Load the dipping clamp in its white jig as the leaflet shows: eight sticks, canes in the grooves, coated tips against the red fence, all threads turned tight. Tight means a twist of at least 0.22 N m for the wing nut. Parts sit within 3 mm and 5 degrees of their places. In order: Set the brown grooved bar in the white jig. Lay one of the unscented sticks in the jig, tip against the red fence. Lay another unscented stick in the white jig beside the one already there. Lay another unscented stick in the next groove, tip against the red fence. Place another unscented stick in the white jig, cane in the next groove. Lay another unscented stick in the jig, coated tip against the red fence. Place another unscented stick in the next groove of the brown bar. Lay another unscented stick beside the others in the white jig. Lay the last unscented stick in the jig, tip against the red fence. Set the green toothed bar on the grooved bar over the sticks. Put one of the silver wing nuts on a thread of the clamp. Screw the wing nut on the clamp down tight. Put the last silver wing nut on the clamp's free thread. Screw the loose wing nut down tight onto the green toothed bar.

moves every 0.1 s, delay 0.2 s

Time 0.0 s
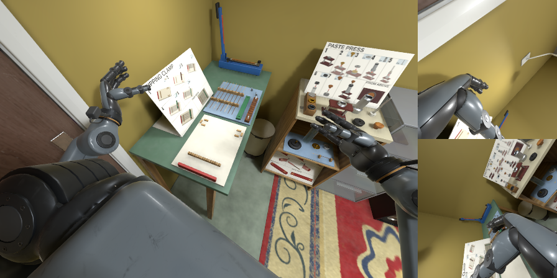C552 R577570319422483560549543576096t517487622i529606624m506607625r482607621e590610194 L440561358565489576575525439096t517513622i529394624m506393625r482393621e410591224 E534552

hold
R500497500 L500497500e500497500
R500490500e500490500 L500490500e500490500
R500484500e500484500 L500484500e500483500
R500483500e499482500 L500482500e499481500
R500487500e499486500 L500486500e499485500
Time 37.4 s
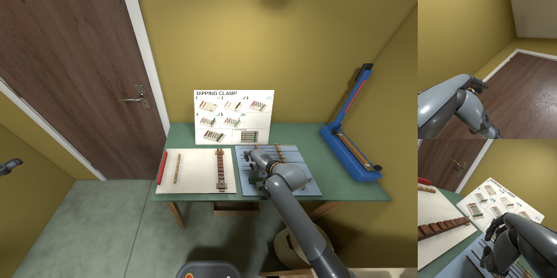C546 R546640346484592535474462588002t518532607i525557608m506544574r487540566e586619220 L379563295509490599597525493096t517513622i529394623m506393625r482393621e429584161 E500546

R516502495500518503500i500501500
R517502495500518504500r500499500e473507506
R517501496501517504500e482505508 Le505532518
R517502496501517503500e484505510 Le505532518
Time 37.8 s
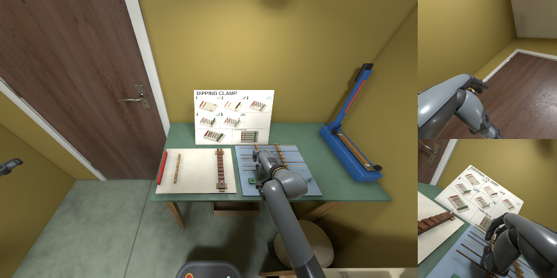C546 R553640345489591539500460592002t518533607i525559609m506544575r487541567e571623213 L379563295509490599597525493096t517513622i529394623m506393625r482393621e430584161 E500546

R516502496501518503500e485505512 Le506533518
R517501496501518504500e487504514
R518501496500517504500e492504516 Le506532518
R521505496495515503500e508504523 Le506532518
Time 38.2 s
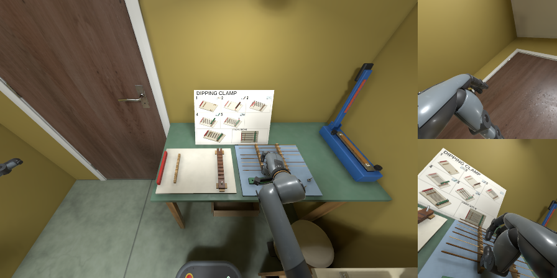C546 R561640344495590543527460588002t518533607i525560609m506544575r487540567e563623210 L379563295509490599597525493096t517513622i529394623m506393625r482393621e429584161 E500546

R525508497490512501500e524504530 Le506533518
R526511499486507500500e527503535
R523514500485502500500 Le506532518
R515518501489500500500 Le507532518
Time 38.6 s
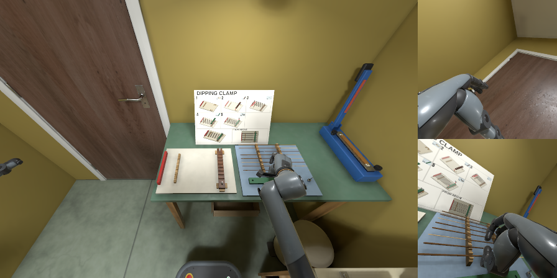C546 R571643343499594534545470584002t518533607i525560609m506544575r487540567e566623213 L379563295509490599597524493096t517513622i529394623m506393625r482393621e429584161 E500546

R507520501495500500500
R502514500498500499500
R500507499
R500502499500500500500
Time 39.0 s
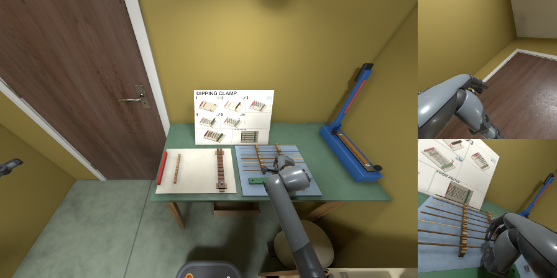C546 R577651343500598521546482587002t518533607i525560609m506544575r487540567e571624219 L379563295509490599597525493096t517513622i529394623m506393625r482393621e430584161 E500546

R500501498
hold
hold
hold
R499505499
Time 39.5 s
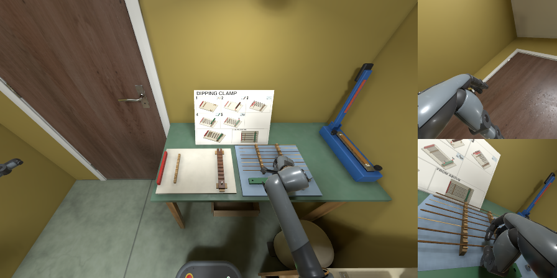C546 R577651343500598521546482587002t518533607i525560609m506544575r487540567e571624220 L379563295509490599597525493096t517513622i529394623m506393625r482393621e430584161 E500546

R499508500500500501500
R499509500
R500507500
R500505499
R500503499
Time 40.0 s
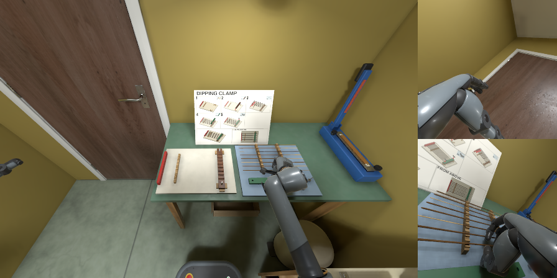C546 R576653344499598520546482587002t518533607i525560609m506544575r487540567e571624220 L379563295509490599597525493096t517513622i529394623m506393625r482393621e430584161 E500546

hold
hold
R500501498
hold
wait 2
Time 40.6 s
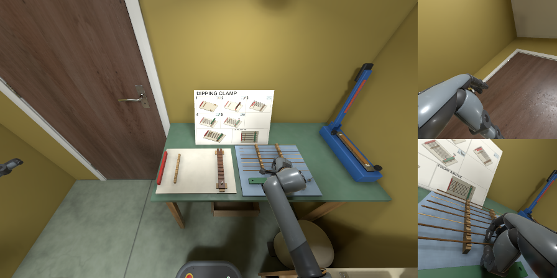C546 R576655344499598520546482587002t518533607i525560609m506544575r487540567e570624220 L379563295509490599597525493096t517513622i529394623m506393625r482393621e430584161 E500546

Rt500505500i500495500
hold
Ri500495500
Rt500503501i500495500
Rt500503501i500495500
Rt500503500
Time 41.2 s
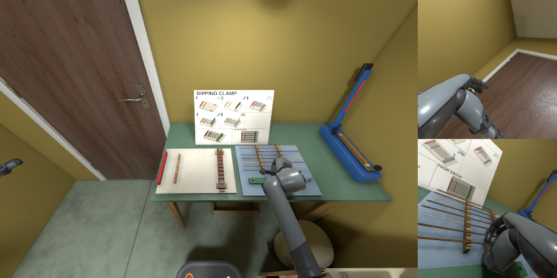C546 R576655344499598520546482587000t518537607i525555609m506544575r487540567e570624220 L379563295509490599597525493096t517513622i529394623m506393625r482393621e430584161 E500546

R500498498t500500499i500499499
R500494498t501502497i500497497m500500497r500501498
R499485496r500500497
R497475494501500500500t501504499i500496498m500500497r500500497
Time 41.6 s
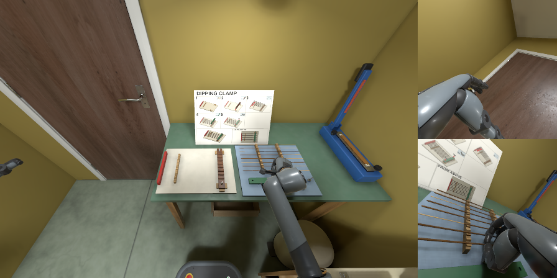C546 R576654344499598520546482587000t517539608i524552610m506544575r487540567e571624220 L379563295509490599597525493096t517513622i529394623m506393625r482393621e430584161 E500546

R487475495503500500500t500503499m500500497r500500497e501502514
R470483499506500500500m500500497r500500497e503501513
R457492502509500500500m500500497r500500497e499502512
R452497504511500500500t501503499m500500497r500500497e499502514
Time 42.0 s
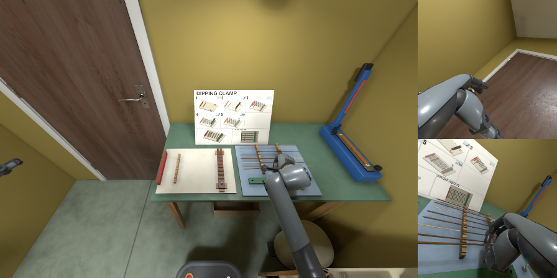C546 R574645343499597522546481586000t517539607i524551609m506544571r487540563e571624219 L379563295509490599597525493096t517513622i529394623m506393625r482393621e430584161 E500546

R450500504511500501500e495503517
R449499505511500501500m500500497r500501498e497503521
R449500505511499501500e495503524
R451501505511499501500e497502528
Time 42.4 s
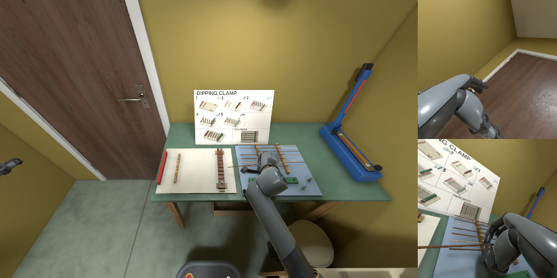C546 R554642345499593536547468582000t517539607i524551609m506544568r487540560e570624219 L379563295509490599597525493096t517513622i529394623m506393625r482393621e430584161 E500546

R450501504511499501500e493503530
R450500504511500501500e494502535
R450500505511500501500e490501538
R451500505511499501500e491499543
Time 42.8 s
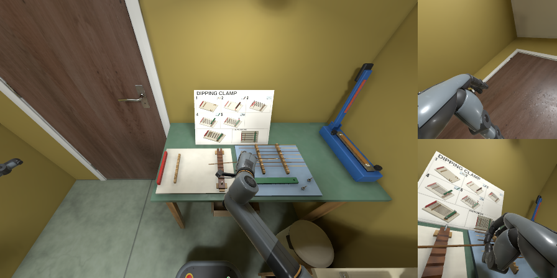C546 R532641348498586551547456576000t517539607i524551609m506544566r487541559e569625225 L379563295509490599597525493096t517513622i529394623m506393625r482393621e430584161 E500546

R450500505510499501500e493496550
R452500505510500501500e490493554
R453500505510500501500e478493545
R453499505510499500500e467494535
